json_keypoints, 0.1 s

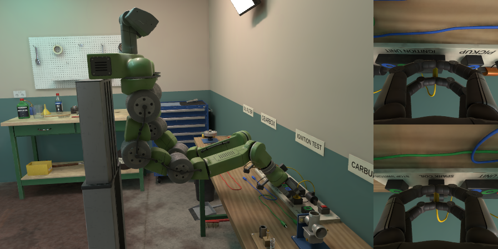R 659 -136 48, 65 -3 -76, 1 100 -3, 0, tips 18 -7 129, 18 6 129, -18 6 128, -18 -7 129. L 658 60 49, 66 -1 -75, 1 100 0, 0, tips 18 7 129, 18 -6 130, -18 -6 129, -18 6 128. Base. Camera 147 -1241 585, 8 98 -20, 100 -8 -3
{"right": {"points": [581.4, -132.5, 139.5, 659.0, -145.8, 48.4, 659.1, -125.8, 47.8], "thumb": [18.4, -7.2, 128.9], "index": [18.4, 6.4, 129.1], "middle": [-18.4, 6.5, 127.9], "ring": [-18.4, -6.8, 128.8]}, "left": {"points": [579.5, 60.8, 138.9, 658.6, 70.1, 48.6, 658.4, 50.1, 48.6], "thumb": [18.4, 6.9, 129.0], "index": [18.4, -6.3, 129.6], "middle": [-18.4, -6.4, 128.6], "ring": [-18.4, 6.4, 128.4]}, "base": [0.0, 0.0, 0.000]}

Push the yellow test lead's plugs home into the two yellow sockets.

{"right": {"points": [587.9, -131.9, 146.7, 664.9, -145.1, 55.1, 665.0, -125.1, 54.5], "thumb": [18.4, -7.5, 128.9], "index": [18.4, 4.8, 128.6], "middle": [-18.4, 6.3, 128.9], "ring": [-18.4, -6.9, 128.8]}, "left": {"points": [585.4, 60.0, 145.2, 663.8, 69.3, 54.3, 663.7, 49.3, 54.3], "thumb": [18.4, 7.6, 128.7], "index": [18.4, -6.2, 129.0], "middle": [-18.4, -6.3, 129.0], "ring": [-18.4, 6.4, 128.7]}, "base": [0.2, 0.0, 0.000]}
